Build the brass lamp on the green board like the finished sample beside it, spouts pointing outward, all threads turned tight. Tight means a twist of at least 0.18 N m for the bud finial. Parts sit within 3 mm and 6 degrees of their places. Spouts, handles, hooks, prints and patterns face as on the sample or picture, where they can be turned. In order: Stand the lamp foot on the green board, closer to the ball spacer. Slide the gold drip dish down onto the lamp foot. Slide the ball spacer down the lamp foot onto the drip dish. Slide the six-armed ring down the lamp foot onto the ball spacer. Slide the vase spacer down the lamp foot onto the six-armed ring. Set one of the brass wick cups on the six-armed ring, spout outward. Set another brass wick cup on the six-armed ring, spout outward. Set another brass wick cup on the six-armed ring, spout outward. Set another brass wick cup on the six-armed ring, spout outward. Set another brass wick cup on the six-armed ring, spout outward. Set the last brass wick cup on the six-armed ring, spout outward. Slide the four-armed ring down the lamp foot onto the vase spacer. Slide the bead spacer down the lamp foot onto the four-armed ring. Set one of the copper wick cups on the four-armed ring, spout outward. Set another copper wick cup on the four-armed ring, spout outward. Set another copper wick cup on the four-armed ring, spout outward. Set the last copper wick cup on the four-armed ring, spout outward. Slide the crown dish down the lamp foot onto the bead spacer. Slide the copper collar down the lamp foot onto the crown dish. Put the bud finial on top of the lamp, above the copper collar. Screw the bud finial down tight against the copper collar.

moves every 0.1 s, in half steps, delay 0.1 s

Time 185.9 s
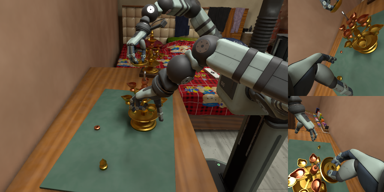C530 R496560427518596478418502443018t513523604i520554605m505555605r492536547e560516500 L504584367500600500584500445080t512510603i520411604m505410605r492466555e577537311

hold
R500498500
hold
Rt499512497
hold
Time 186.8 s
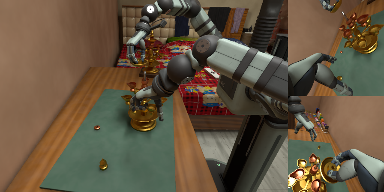C530 R495560426518596478418502443019t512523604i520554605m505555605r492536547e560516500 L504584367500600500584500445080t512510603i520411604m505410605r492466555e577537311

R511498492
R519500482
R527500470
R529500464
R527506470
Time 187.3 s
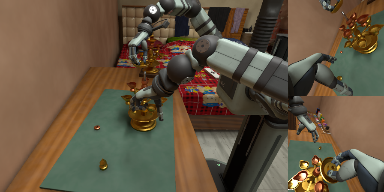C530 R499560421518596478418502443019t512523604i520554605m505555605r492536547e560515498 L504584367500600500584500445080t512510603i520411604m505410605r492466555e577537311

R517512482
R509514494
R504514499
R503514504
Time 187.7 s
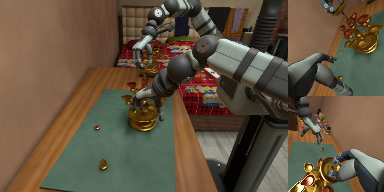C530 R502563418518596478418502443019t512523604i520554605m505555605r492536547e560515497 L504584367500600500584500445080t512510603i520411604m505410605r492466555e577537311

R503512504
R502506502
hold
R502498502
